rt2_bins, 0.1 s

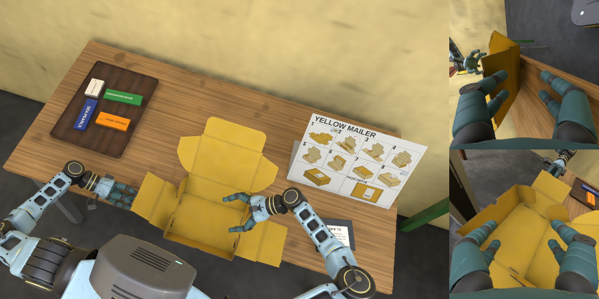R 418 -119 948, -27 76 -59, 82 50 27, 84, tips 19 -50 131, 19 50 131, -19 50 131, -19 -50 131. L 378 233 853, 1 -91 -41, 0 41 -91, 50, tips 18 33 132, 19 -33 131, -19 -34 131, -19 33 131. Base. Camera 20 -93 2085, 48 6 -88, 30 -95 10

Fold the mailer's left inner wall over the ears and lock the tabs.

0 128 125 129 145 147 108 64 128 128 128 128 128 128 128 128 128 128 128 128 131 128 128 128 128 128 141 128 128 128 128 128 128 128 128 128 128 128 128 128 128 128
